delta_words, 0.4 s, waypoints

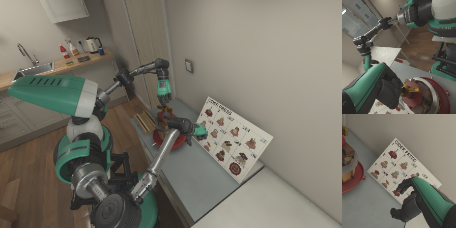R 49 594 496, -1 100 0, 75 1 66, 48, tips 15 15 124, 24 78 125, 6 78 125, -10 41 66, -22 39 60. L -106 520 713, -1 100 -2, 3 2 100, 0, tips 21 -44 81, 17 -48 125, 6 -43 75, -10 -40 67, -22 -39 60. Base. Camera 831, -7 64 76, 99 11 0

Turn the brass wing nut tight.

R left 1 up 1 tipaway 0t500500500i500500500m500499500r500500500l500500500 L left 23 down 20 near 14 tipaway 2 ccw 21t500500500i500500500m500500500r500500500l500500499 B500500500
